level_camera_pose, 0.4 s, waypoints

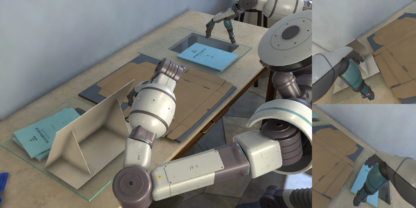R 299 871 1773, 0 100 0, -83 0 55, 119, tips 21 -14 152, 30 130 154, 6 130 155. L -69 915 1231, 0 100 0, 83 0 -55, 114, tips 22 9 153, 30 -125 155, 6 -126 154. Base. Camera 1102, -2 59 81, 100 4 0
R575718693500600500417500555119t500500500i500500500m500500500 L483729558500600500583500445114t500500500i500500500m500500500 B500500500

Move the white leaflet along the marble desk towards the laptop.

L482709549495600503582506444082t499482501i500517500m500518500
